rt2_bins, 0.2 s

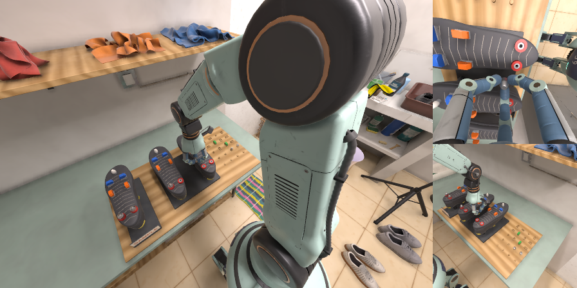R 380 14 205, 0 0 -100, -92 40 0, 13, tips 0 -16 146, 12 7 146, -13 7 146. Base. Camera 35 163 714, 53 -40 -75, -60 -80 0

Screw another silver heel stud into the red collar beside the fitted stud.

0 118 166 129 128 128 175 255 128 128 128 128 128 128 128 128 128 128 128 128
